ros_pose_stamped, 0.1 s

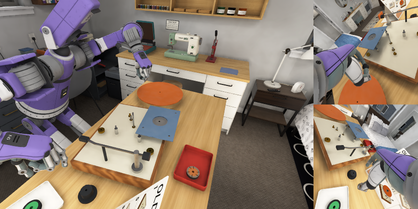R 416 -474 1045, 3 1 -100, 82 58 3, 43, tips 15 7 124, 15 86 126, 6 44 74, -10 40 66. L 486 79 1052, 1 0 -100, -82 58 -1, 4, tips 19 -33 106, 18 -59 108, 6 -45 63, -10 -43 56. Base. Camera 741 -649 1423, -19 80 -56, 97 25 3
right_pose: {position: {x: 0.4165, y: -0.4740, z: 1.0451}, orientation: {x: 0.460, y: 0.888, z: 0.011, w: 0.013}}
right_gripper: {position: 0.0429}
right_thumb: {thumb_x: 0.0150, thumb_y: 0.0072, thumb_z: 0.1241}
right_index: {index_x: 0.0149, index_y: 0.0864, index_z: 0.1256}
right_middle: {middle_x: 0.0064, middle_y: 0.0438, middle_z: 0.0740}
right_ring: {ring_x: -0.0099, ring_y: 0.0404, ring_z: 0.0659}
left_pose: {position: {x: 0.4859, y: 0.0793, z: 1.0521}, orientation: {x: -0.459, y: 0.889, z: -0.002, w: 0.002}}
left_gripper: {position: 0.0037}
left_thumb: {thumb_x: 0.0188, thumb_y: -0.0332, thumb_z: 0.1060}
left_index: {index_x: 0.0181, index_y: -0.0590, index_z: 0.1083}
left_middle: {middle_x: 0.0063, middle_y: -0.0449, middle_z: 0.0629}
left_ring: {ring_x: -0.0100, ring_y: -0.0434, ring_z: 0.0560}
base: {forward: 0.0000, left: 0.0000, turn_left: 0.000}

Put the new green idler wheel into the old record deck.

right_pose: {position: {x: 0.3730, y: -0.4983, z: 1.0267}, orientation: {x: 0.419, y: 0.908, z: 0.004, w: 0.004}}
right_thumb: {thumb_x: 0.0150, thumb_y: 0.0074, thumb_z: 0.1248}
right_index: {index_x: 0.0150, index_y: 0.0862, index_z: 0.1256}
right_middle: {middle_x: 0.0064, middle_y: 0.0437, middle_z: 0.0732}
right_ring: {ring_x: -0.0099, ring_y: 0.0407, ring_z: 0.0657}
left_pose: {position: {x: 0.4859, y: 0.0792, z: 1.0521}, orientation: {x: -0.459, y: 0.888, z: -0.002, w: 0.002}}
left_gripper: {position: 0.0000}
left_thumb: {thumb_x: 0.0194, thumb_y: -0.0492, thumb_z: 0.0961}
left_index: {index_x: 0.0221, index_y: -0.0412, index_z: 0.0970}
left_middle: {middle_x: 0.0063, middle_y: -0.0444, middle_z: 0.0629}
left_ring: {ring_x: -0.0100, ring_y: -0.0435, ring_z: 0.0560}
base: {forward: -0.0001, left: 0.0000, turn_left: 0.000}
